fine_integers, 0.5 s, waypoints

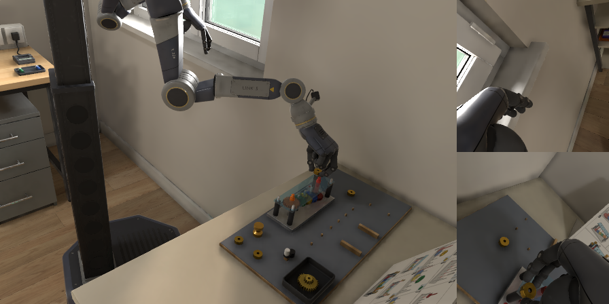R 473 -461 90, 0 0 -100, 49 -87 0, 17, tips 12 30 124, 23 63 125, 6 62 125, -9 40 59, -21 40 54. L 315 178 252, -16 6 -98, -92 34 17, 96, tips 15 12 123, 21 -106 124, 4 -106 125, -13 -107 122, -28 -104 102. Base. Camera -162 -1142 671, 39 76 -53, 91 -41 8
47256,-46100,9035,30358,7964,30,1746,1230,3010,12447,2338,6266,12511,620,6247,12476,-941,4040,5930,-2149,4026,5400,31493,17815,25245,17379,-24843,-2167,9600,1504,1206,12306,2109,-10569,12422,400,-10623,12529,-1253,-10687,12155,-2813,-10438,10221,0,0,0

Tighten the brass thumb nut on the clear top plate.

47369,-46179,9247,23771,20549,60,2103,1316,2896,12441,2329,6424,12505,622,6433,12444,-943,4045,5944,-2087,3971,5422,31432,17778,25270,17384,-24848,-2174,9600,1504,1206,12306,2109,-10569,12422,400,-10623,12529,-1253,-10687,12156,-2813,-10438,10221,12,2,2
